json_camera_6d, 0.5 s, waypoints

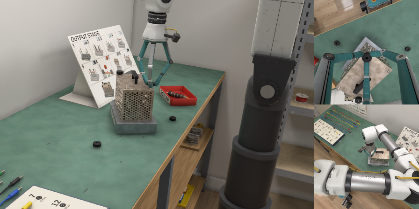R -19 -72 1246, -9 93 36, -93 5 -36, 19, tips 0 -15 198, 14 8 198, -15 8 199. Base. Camera 560, 9 -93 -36
{"arm": {"position": [-0.019, -0.072, 1.246], "rotation": [0.355, 0.367, -0.860, -0.931, 0.054, -0.362], "gripper": 0.019, "thumb": [0.000, -0.015, 0.198], "index": [0.014, 0.008, 0.198], "middle": [-0.015, 0.008, 0.199]}, "base": [0.000, 0.000, 0.000]}

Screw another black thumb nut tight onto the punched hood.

{"arm": {"position": [-0.020, -0.067, 1.249], "rotation": [0.163, 0.369, -0.915, -0.983, -0.022, -0.184], "gripper": 0.004, "thumb": [0.000, -0.004, 0.195], "index": [-0.005, 0.000, 0.191], "middle": [0.007, -0.003, 0.190]}, "base": [0.000, 0.000, 0.000]}
